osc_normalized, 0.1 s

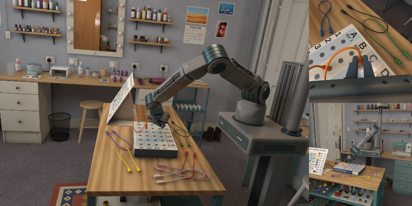R 485 -116 894, -38 -54 -75, -82 58 0, 11. Base. Camera 774 1093 1393, -18 -94 -29, -98 16 9

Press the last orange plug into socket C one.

[0.000, 0.001, -0.015, 0.000, 0.000, 0.000, 0.84, 0.000, 0.000, 0.000]
